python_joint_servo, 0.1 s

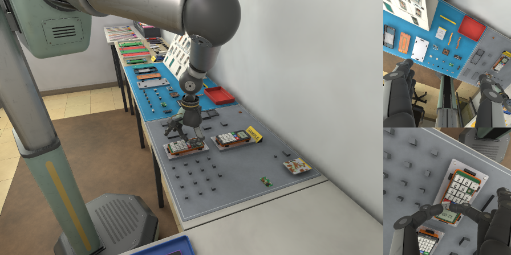R joints 74 74 -114 123 -61 -22 36, 306 -360 46, -6 -1 -100, -15 99 0, 10, tips 0 -16 129, 23 95 134, 0 11 131, -23 94 135. L joints 130 4 -125 74 -72 47 -115, 595 52 430, 0 0 -100, 0 -100 0, 126, tips 0 76 145, 23 -74 147, 0 -74 147, -23 -74 147. Torso joints 882. Base. Camera -113 -866 557, 54 63 -56, 76 -65 0
right.servo_j([1.300, 1.283, -1.982, 2.139, -1.072, -0.377, 0.622])
right.gripper.move(0.010)
right.move_thumb(0.000, -0.016, 0.129)
right.move_index(0.023, 0.095, 0.134)
right.move_middle(0.000, 0.011, 0.131)
right.move_ring(-0.023, 0.094, 0.135)
left.servo_j([2.268, 0.070, -2.187, 1.291, -1.253, 0.813, -2.009])
left.gripper.move(0.126)
left.move_thumb(0.000, 0.076, 0.145)
left.move_index(0.023, -0.074, 0.147)
left.move_middle(0.000, -0.074, 0.147)
left.move_ring(-0.023, -0.074, 0.147)
torso.move(0.882)
base.move(0.000, 0.000, 0.000)

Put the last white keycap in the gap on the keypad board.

right.servo_j([1.264, 1.233, -1.988, 2.204, -1.055, -0.429, 1.083])
right.gripper.move(0.007)
right.move_thumb(0.000, -0.015, 0.129)
right.move_index(0.023, 0.096, 0.134)
right.move_middle(0.000, 0.009, 0.130)
right.move_ring(-0.023, 0.095, 0.135)
left.servo_j([2.269, 0.069, -2.187, 1.290, -1.254, 0.815, -2.010])
